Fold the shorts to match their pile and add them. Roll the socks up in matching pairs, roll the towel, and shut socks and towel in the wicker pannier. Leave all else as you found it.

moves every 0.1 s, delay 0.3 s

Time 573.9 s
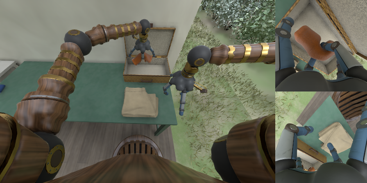C556 R562628333499600501400499499077t500452679i646500658m500549679r354500657e657532296 L510634444499596529499471596010t500510678i616500677m492480678r384500677e432558354 E500556

L500518506
L499506501502500499500
hold
L498498498501501500500
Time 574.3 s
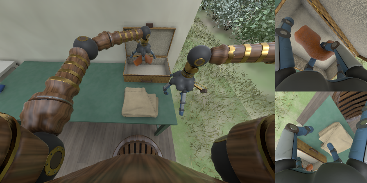C556 R562628333499600501400499499077t500452679i646500658m500549679r354500657e657532296 L512645450500594533502467594010t500510678i616500677m492480678r384500677e437565354 E500556

L499498498
hold
hold
hold
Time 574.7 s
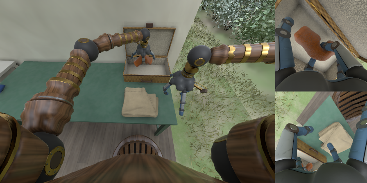C556 R562628333499600501400499499077t500452679i646500658m500549679r354500657e657532296 L512647451501594535503465594010t500510678i616500677m492480678r384500677e436566354 E500556

hold
hold
hold
hold
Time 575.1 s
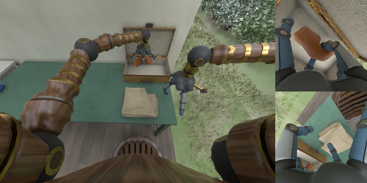C556 R562628333499600501400499499077t500452679i646500658m500549679r354500657e657532296 L512647451501594535503465594010t500510678i616500677m492480678r384500677e436566354 E500556

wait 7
Li502500499r498500499
hold
Li503500498r497500498
Li503500498r497500498
Li503500498r496500498
Li504500498r495500498
Li505500498r496500498
Li504500498
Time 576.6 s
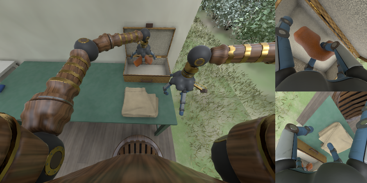C556 R562628333499600501400499499077t500452679i646500658m500549679r354500657e657532296 L512647451501594535503465594010t500510678i619500675m492480678r381500675e436566354 E500556

Lr498500499
Li502500499r498500498
Li502500498r498500498
Lr498500498
Li502500499r495500497
Li504500497r495500497
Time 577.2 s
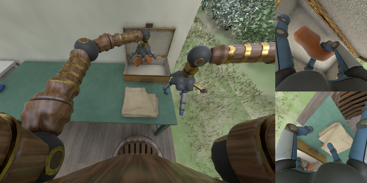C556 R562628333499600501400499499077t500452679i646500658m500549679r354500657e657532296 L512647451501594535503465594010t500510678i625500672m492480678r376500672e436566354 E500556

Lr495500497
L498498499r496500497
Li504500497r496500497
Li505500497r496500497
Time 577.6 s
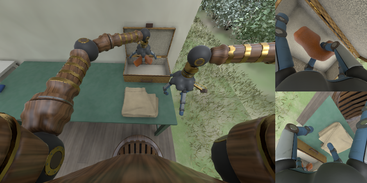C556 R562628333499600501400499499077t500452679i646500658m500549679r354500657e657532296 L512647451501594535503465594010t500510678i628500670m492480678r372500669e436566354 E500556

Li505500497r496500497
Li505500497r496500497
Lr496500497
L499500500i503500498r496500497
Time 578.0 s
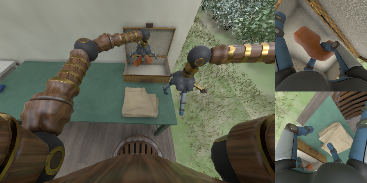C556 R562628333499600501400499499077t500452679i646500658m500549679r354500657e657532296 L512646451501594535503465594010t500510678i631500667m492480678r368500666e436566354 E500556

L499504503501502500500i502500498r496500497
L499507505502503500500
L499508505503503499500i502500498
L499507505503503499500i503500498e503505500
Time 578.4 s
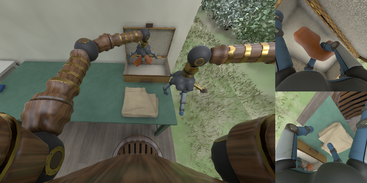C556 R562628333499600501400499499077t500452679i646500658m500549679r354500657e657532296 L512647451501594535503465594010t500510678i636500664m492480678r363500662e436566354 E500556

L498508505502504500500i503500498
L499507504502504500500
L499509503503503499500
L499508504503503499500
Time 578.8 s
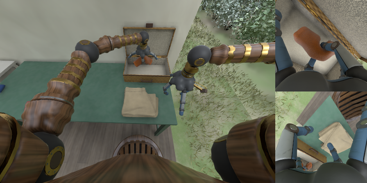C556 R562628333499600501400499499077t500452679i646500658m500549679r354500657e657532296 L512651454503592538507462592010t500510678i639500662m492480678r361500661e436569354 E500556

L499508503502503500500
L500508502502502500500
L500510502503502499500
L499510502
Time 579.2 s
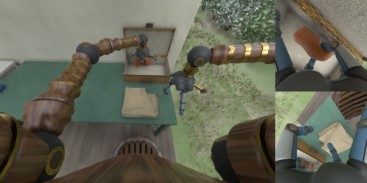C556 R562628333499600501400499499077t500452679i646500658m500549679r354500657e657532296 L512655457505591541512459591010t500510678i640500661m492480678r361500661e436571354 E500556

L498509501502501499500
L499509501503502500500
L499510501
L500510499502500500500
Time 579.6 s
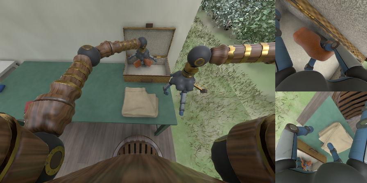C556 R562628333499600501400499499077t500452679i646500658m500549679r354500657e657532296 L512659458507590543513457589010t500510678i640500661m492480678r361500661e436574354 E500556

L499509499
L499509500502499499500e505505499
L499510500
L499510499
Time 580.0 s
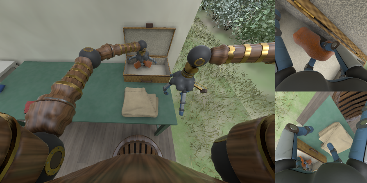C556 R562628333499600501400499499077t500452679i646500658m500549679r354500657e657532296 L512664459507589546514454588010t500510678i640500661m492480678r361500661e436577353 E500556

L499510499501499500500
L499509499
L499509499501499500500
L498508499501499500500
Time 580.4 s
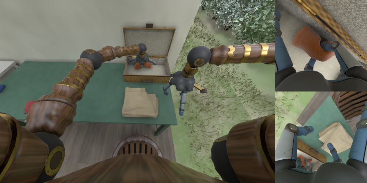C556 R562628333499600501400499499077t500452679i646500658m500549679r354500657e657532296 L512669459507588547513453587010t500510678i640500661m493480678r361500661e437580353 E500556

L499504499500499500500
hold
hold
hold
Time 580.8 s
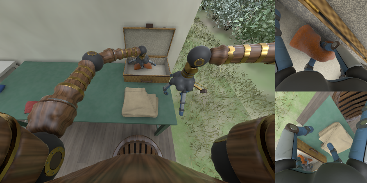C556 R562628333499600501400499499077t500452679i646500658m500549679r354500657e657532296 L512673460506588548511452587010t500510678i640500661m493480678r361500661e438582353 E500556

L499502499
L499505499501499500500
L499507499501498500500
L500506499500498500500
L500505499
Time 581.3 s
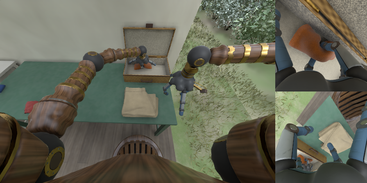C556 R562628333499600501400499499077t500452679i646500658m500549679r354500657e657532296 L512674460506588547511452587010t500510678i640500661m493480678r361500661e439583353 E500556

L499505499501499500500
L498503500501499500500
hold
hold
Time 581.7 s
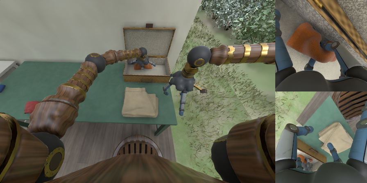C556 R562628333499600501400499499077t500452679i646500658m500549679r354500657e657532296 L513677460505588548509452587010t500510678i640500661m493481678r361500661e441585352 E500556

L499499498
Lt500508500i503500499m508501501r497500499
L499498497t500517500m509495501
L499497496499499500500t500525500m509487501
L499497496t500527498i503500498m506480500r498500499
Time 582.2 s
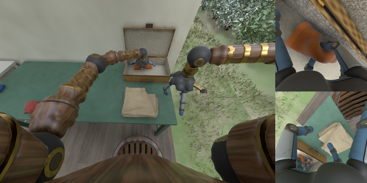C556 R562628333499600501400499499077t500452679i646500658m500549679r354500657e657532296 L512678460504588548508452587010t500510678i640500661m493481678r361500661e441586352 E500556

Lt500519499m500480500r497500498
L499498497t500515500m498483500r497500498
L498498498t500518501m496479501
L498499498t500519501m497477501
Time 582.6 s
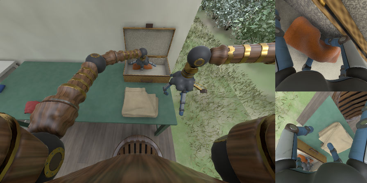C556 R562628333499600501400499499077t500452679i646500658m500549679r354500657e657532296 L513678459504588547507452588045t500535678i644500659m503470679r357500659e441585352 E500556

L499499498t500517500m498476501
L499499498t500514501m498476502
L499499498m499477503
L499499498t500509502m500486504
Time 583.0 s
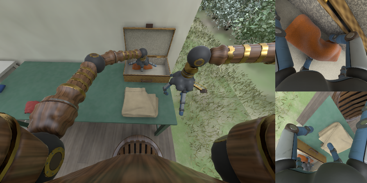C556 R562628333499600501400499499077t500452679i646500658m500549679r354500657e657532296 L513677458504588548507452587075t500552678i646500657m500457676r354500657e440585353 E500556

L499500498t500500501i498500501m501500502r502500502
L499500498t500495500i494500505m501508501r507500506
L499500497t500494500i492500506m501508500
L499499497t500494499i492500506r508500506
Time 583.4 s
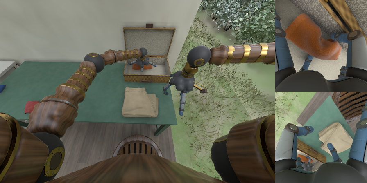C556 R562628333499600501400499499077t500452679i646500658m500549679r354500657e657532297 L512676458504588547507453588090t500557677i646500657m499448676r354500657e439584353 E500556

L499497497t500501501i505500496m500492502r495500496
L499496497e502497500
L499496496
L499497496m500494501
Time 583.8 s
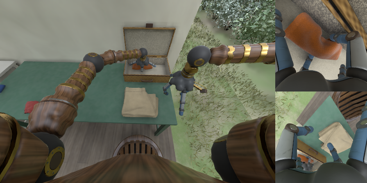C556 R562628333499600501400499499077t500452679i646500658m500549679r354500657e657532296 L512677456504588547507453588077t500552678i638500664m500455677r361500663e438584352 E500556

L499498496
L499498497
L499498497
L499497497
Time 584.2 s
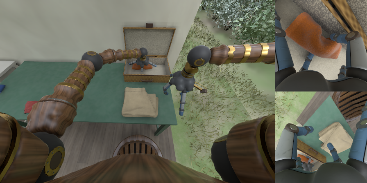C556 R562628333499600501400499499077t500452679i646500658m500549679r354500657e657532296 L513675456504588547507452588088t500554679i646500657m500447679r355500659e437582353 E500556

L499497496
L499497496m500501500
L499497497
L499497497
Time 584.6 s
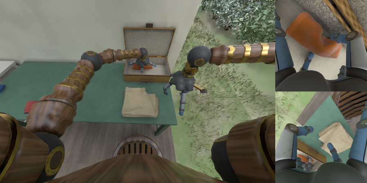C556 R562628333499600501400499499077t500452679i646500658m500549679r354500657e657532296 L512675455504588547507452588090t500554679i646500657m500445679r355500659e436582353 E500556

hold
L499498497
hold
hold
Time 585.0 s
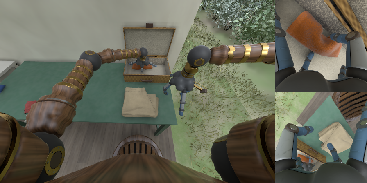C556 R562628333499600501400499499077t500452679i646500658m500549679r354500657e657532296 L512674454504588547507452588089t500554679i646500657m500445679r355500659e435581353 E500556

hold
L499481489t500506500m500494500
L498463479498501499500t500512500m500489500
L496454477496501500500t500514500m500486500r498500498e483472502
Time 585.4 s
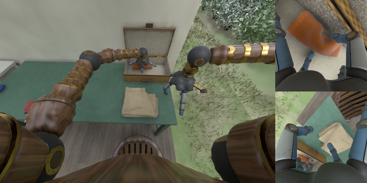C556 R562628333499600501400499499077t500452679i646500658m500549679r354500657e657532296 L512674453504588547507452588089t500554679i646500657m500445679r355500659e435581353 E500556

L495454479494500500500t500510500e490472502
L493454479492495500500m500494500e494474501
L489455478490491500500e496475501
L484457475489488500500
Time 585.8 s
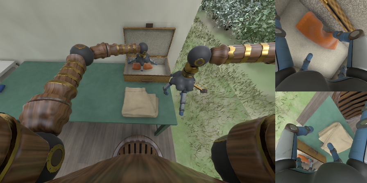C556 R562628333499600501400499499077t500452679i646500658m500549679r354500657e657532296 L512659446504589545508455589113t500567679i646500657m500434679r355500659e428573353 E500556

L479459474490487500500
L477468474491486500500
L476480474491485499500
L474488475493484498500e482494496
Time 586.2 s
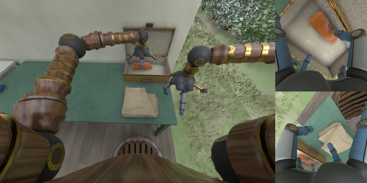C556 R562628333499600501400499499077t500452679i646500658m500549679r354500657e657532296 L506640436499594533494467594119t500570679i646500657m500431679r356500659e422561353 E500556

L474492476495484498500e480493495
L472494476495483498500e478496494
L470494476495483498500e477497493
L469495476495483498500
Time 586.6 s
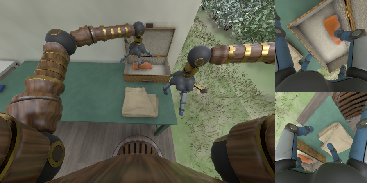C556 R562628333499600501400499499077t500452679i646500658m500549679r354500657e657532296 L498633426496597524475476594119t500570679i646500657m500431679r356500659e414556351 E500556

L469496477496483498500
L469496477496483498500
L469496477495484498500
L469497478495484498500e476500489
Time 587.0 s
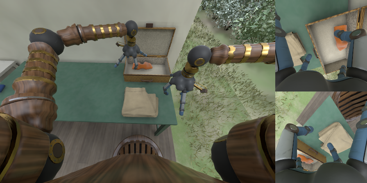C556 R562628333499600501400499499077t500452679i646500658m500549679r354500657e657532296 L484631414494599516449483584119t500570679i646500657m500431679r356500659e402553347 E500556

L470498479496483498500e476499488
L471498479496483497500e477501488
L473499480496483497500e477503487
L475500481497483498500e479502487
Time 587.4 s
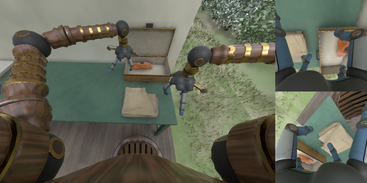C556 R563628333499600501400499499077t500452679i646500658m500549679r354500657e657532296 L472630405494599509429489570119t500570679i646500657m500431679r356500659e390553341 E500556

L477500481497484499500
L478500482498484499500
L478501483499483499500
L479502483499483499500
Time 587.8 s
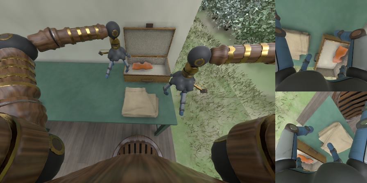C556 R563628333499600501400499499077t500452679i646500658m500549679r354500657e657532296 L461630396496600504413495550119t500570679i646500657m500431679r356500659e379553334 E500556

L479502483499483499500e483499486
L480503483499483499500
L481503484500484499500
L482504484500484499500
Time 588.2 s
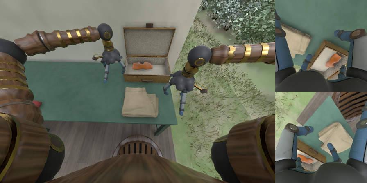C556 R563628333499600501400499499077t500452679i646500658m500549679r354500657e657532296 L452630389497600502403497526119t500570679i646500657m500431679r356500659e370554328 E500556

L482505485499483499500
L483506486499483499500
L484506486499484499500e488502487
L485506486499484499500
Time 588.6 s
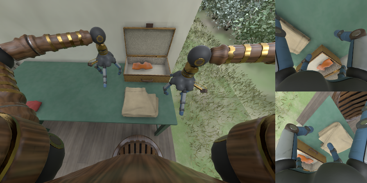C556 R563628333499600501400499499077t500452679i646500658m500549679r354500657e657532296 L444632382499600501400499500119t500570679i646500657m500431679r356500659e362554320 E500556

L486505487500484499500
L491503492500490499500
hold
hold
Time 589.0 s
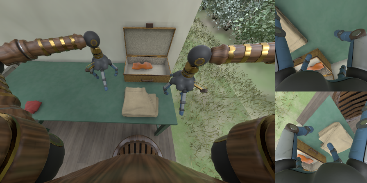C556 R563628333499600501400499499077t500452679i646500658m500549679r354500657e657532296 L437635376500600500403500475119t500570679i646500657m500431679r356500659e356555313 E500556

L501500500
hold
hold
hold
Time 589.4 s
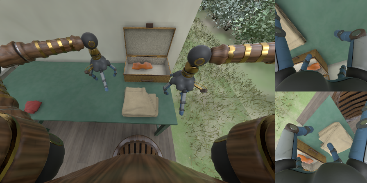C556 R563628334500600501400500499077t500452679i646500658m500549679r354500657e657532296 L436636375501600500405501470119t500570679i646500657m500431679r356500659e353556311 E500556

hold
L501500499
hold
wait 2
B500501500
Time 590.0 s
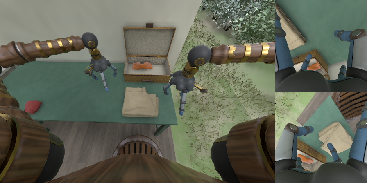C556 R563628334500600501400500499077t500452679i646500658m500549679r354500657e657532296 L436636375501600500405501470119t500570679i646500657m500431679r356500659e354556311 E500556

B500504500
B500508500
B500512500
B500516500
B500520500
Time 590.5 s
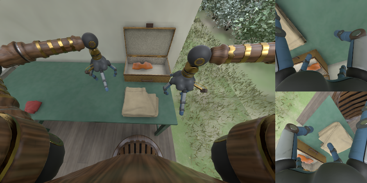C556 R562628334499600501400499499077t500452679i646500658m500549679r354500657e657532296 L436636375501600500405501470119t500570679i646500657m500431679r356500659e353556311 E500556

B500524499
B500528499
B500532500
B500536500
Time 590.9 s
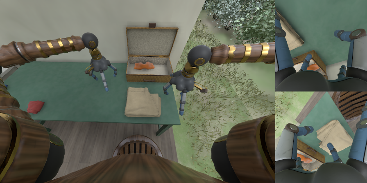C556 R562628334499600501400499499077t500452679i646500658m500549679r354500657e656532296 L436636375501600500405501470119t500570679i646500657m500431679r356500659e352556311 E500556

B500539500
B500543499
B500546500
B500549500
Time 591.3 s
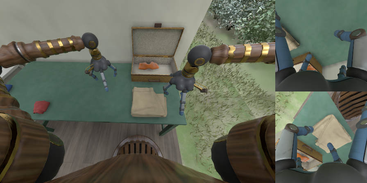C556 R562628334499600501400499499077t500452679i646500658m500549679r354500657e657532296 L436636375500600500405501470119t500570679i646500657m500431679r356500659e353556311 E500556

B500552500
B500555499
B500558499
B500560499
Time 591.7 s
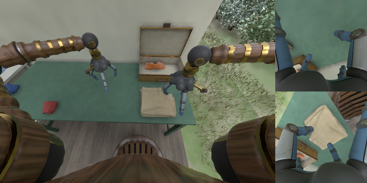C556 R563628334499600501400499499077t500452679i646500658m500549679r354500657e657532296 L436636375501600500405501470119t500570679i646500657m500431679r356500659e353556311 E500556

B500562499
B500564500
B500567500
B500568499
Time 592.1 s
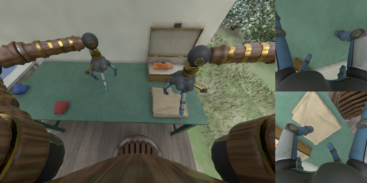C556 R563628334499600501400499499077t500452679i646500658m500549679r354500657e657532296 L436636375501600500405501470119t500570679i646500657m500431679r356500659e353556311 E500556

B500570499
B499571500
B499572499
B500572499
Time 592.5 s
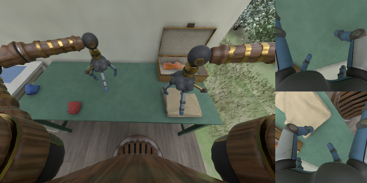C556 R563628334499600501400499499077t500452679i646500658m500549679r354500657e657532296 L436636375501600500405501470119t500570679i646500657m500431679r356500659e354556311 E500556

B500573499
B500573500
B500574499
B500574499
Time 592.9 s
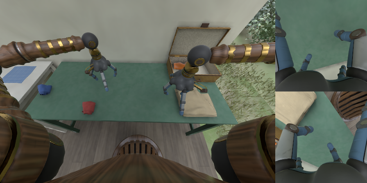C556 R563628334500600501400500499077t500452679i646500658m500549679r354500657e653532296 L436636375501600500405501470119t500570679i646500657m500431679r356500659e350556311 E500556

B500573499
B500572500
B500571500
B500570499
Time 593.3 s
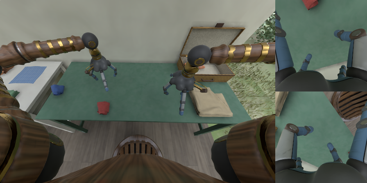C556 R563628334499600501400499499077t500452679i646500658m500549679r354500657e653532296 L436636375501600500405501470119t500570679i646500657m500431679r356500659e350556311 E500556

B500569499
B500568499
B500566500
B500564500
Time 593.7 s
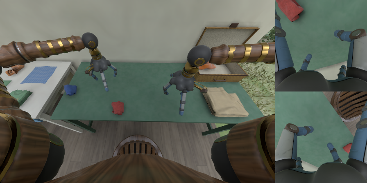C556 R563628334500600501400500499077t500452679i646500658m500549679r354500657e657532296 L436636375501600500405501470119t500570679i646500657m500431679r356500659e354556311 E500556

B500562499
B500559499
B500557499
B500554500
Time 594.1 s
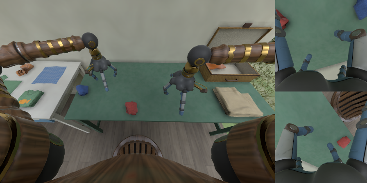C556 R563628334500600501400500499077t500452679i646500658m500549679r354500657e658532296 L436636375501600500405501470119t500570679i646500657m500431679r356500659e354556311 E500556

B500551499
B500548500
B500545500
B500542500
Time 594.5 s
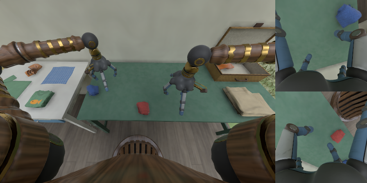C556 R563628334500600501400500499077t500452679i646500658m500549679r354500657e658532296 L436636375501600500405501470119t500570679i646500657m500431679r356500659e354556311 E500556

B500538499
B500534499
B500530500
B500527500
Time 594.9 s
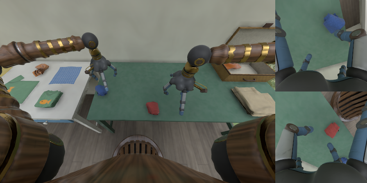C556 R563628334500600501400500499077t500452679i646500658m500549679r354500657e658532296 L436636375501600500405501470119t500570679i646500657m500431679r356500659e354556311 E500556

B500523500
B500519500
B500515500
B500511499
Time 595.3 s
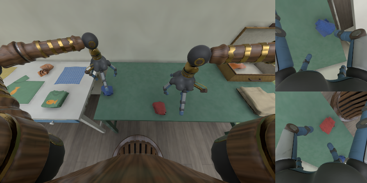C556 R563628334500600501400500499077t500452679i646500658m500549679r354500657e658532296 L436636375501600500405501470119t500570679i646500657m500431679r356500659e354556311 E500556

B500507500
hold
hold
hold
